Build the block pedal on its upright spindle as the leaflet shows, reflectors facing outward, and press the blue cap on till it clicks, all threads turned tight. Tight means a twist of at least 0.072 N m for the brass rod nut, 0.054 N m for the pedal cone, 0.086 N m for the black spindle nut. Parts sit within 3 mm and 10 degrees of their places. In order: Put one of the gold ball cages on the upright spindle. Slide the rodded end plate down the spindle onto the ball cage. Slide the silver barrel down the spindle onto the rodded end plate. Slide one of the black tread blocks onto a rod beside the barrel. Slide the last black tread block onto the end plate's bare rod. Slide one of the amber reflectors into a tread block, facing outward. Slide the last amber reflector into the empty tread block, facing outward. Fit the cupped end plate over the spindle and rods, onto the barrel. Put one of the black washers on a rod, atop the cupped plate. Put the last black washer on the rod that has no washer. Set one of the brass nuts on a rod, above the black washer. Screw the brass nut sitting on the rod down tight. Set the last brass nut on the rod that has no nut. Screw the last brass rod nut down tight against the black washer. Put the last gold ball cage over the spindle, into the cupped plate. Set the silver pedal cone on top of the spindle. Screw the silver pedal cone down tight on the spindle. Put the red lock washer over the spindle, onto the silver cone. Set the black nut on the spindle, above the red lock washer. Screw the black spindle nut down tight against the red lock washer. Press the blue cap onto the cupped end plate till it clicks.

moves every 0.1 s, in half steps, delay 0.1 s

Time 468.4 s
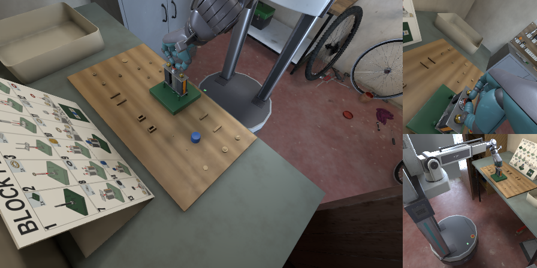C559 R487597363500600499445501583000t518537604i519558603m507532575r492528567l483531559e517544364

R498504498502592498500t500499500
R498502500502544498500m500500502
R498502500502512498500t500498501i500501501
Rt500498500i499502501
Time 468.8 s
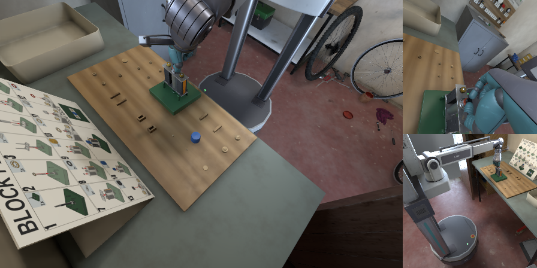C559 R487597363500600500483500599000t518536604i519559603m507532577r492529570l483531561e508544357

Rt500498501
R498502500500470500500t500499500i499502501
R498500502500424500500i500502501
R498500504500394500500
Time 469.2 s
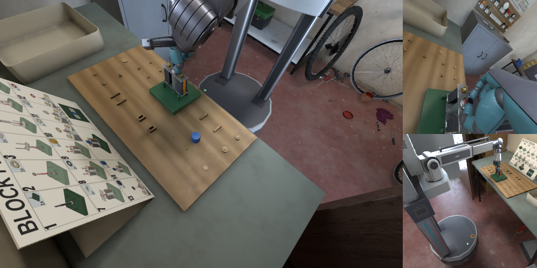C559 R487597363501600500459500591000t518534604i518561604m507532577r492529570l483531561e513545360

R498498502500384500500
R498498502498384502500i500499500
R498498502498382502500i500499499
R496500502498382502500i500499500m500501503r500501503l500500502
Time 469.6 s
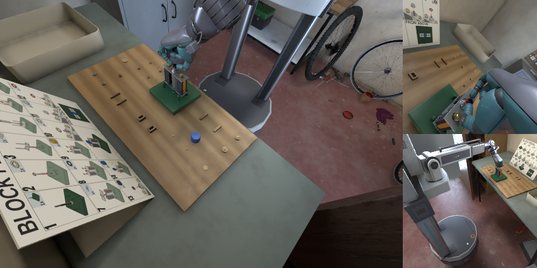C559 R487598363502600501405501530000t518534604i519562604m507532577r492529570l483531561e525544379

R496500502498382502500m500502506r499501507l499501509
R496498502498386502500t500504500i500497500m499504510r499502508l499502509
R496498500496388502500t500505500i499500500
R496498500496408502500t500504500l500501503
